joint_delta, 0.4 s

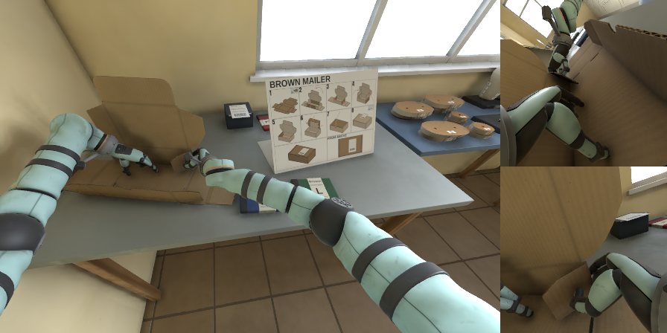R joints 81 10 -60 59 22 -39 137, 676 182 37, 23 85 -47, 96 -27 -2, 8, tips 15 25 90, 15 55 92, 5 36 62. L joints 69 46 -14 43 120 -113 -49, 651 329 13, 9 -2 -100, -11 99 -3, 54, tips 14 9 102, 13 -80 106, 5 -37 62. Torso joints 144. Base. Head -3 30. Camera 216 -7 455, 71 -4 -70, -5 -100 1

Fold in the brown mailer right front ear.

R506493498486503507496498t500500500i501496498m499501503 L497491497482485509480485t503498500i503506501m500501501 T499 B500500500 E499500
